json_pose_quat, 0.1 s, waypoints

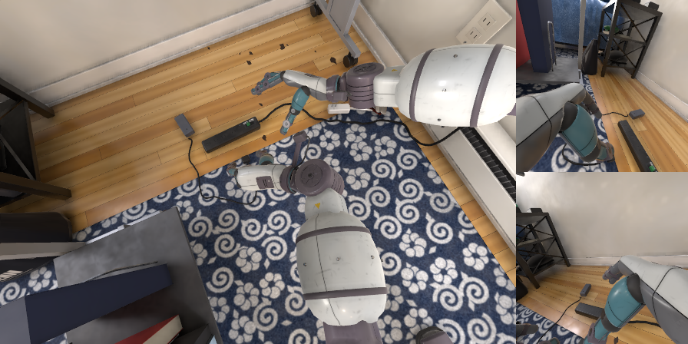R 860 62 227, -3 74 -68, 98 16 13, 119, tips 21 -14 152, 30 130 154, 6 130 155. L 758 185 189, 67 0 -74, 1 -100 0, 40, tips 22 -16 154, 21 -99 155, 8 -54 93. Camera 530 215 844, 27 -7 -96, -40 -92 -5
{"right": {"position": [0.860, 0.062, 0.227], "rotation": [0.264, -0.571, -0.716, -0.303], "gripper": 0.119, "thumb": [0.021, -0.014, 0.152], "index": [0.030, 0.130, 0.154], "middle": [0.006, 0.130, 0.155]}, "left": {"position": [0.758, 0.185, 0.189], "rotation": [0.000, -0.934, -0.005, -0.358], "gripper": 0.040, "thumb": [0.022, -0.016, 0.154], "index": [0.021, -0.099, 0.155], "middle": [0.008, -0.054, 0.093]}}

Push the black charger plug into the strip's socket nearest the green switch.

{"right": {"position": [0.859, 0.062, 0.207]}, "left": {"position": [0.757, 0.185, 0.170], "rotation": [-0.006, -0.935, -0.004, -0.355], "thumb": [0.022, -0.017, 0.154], "index": [0.022, -0.099, 0.155], "middle": [0.009, -0.054, 0.093]}}
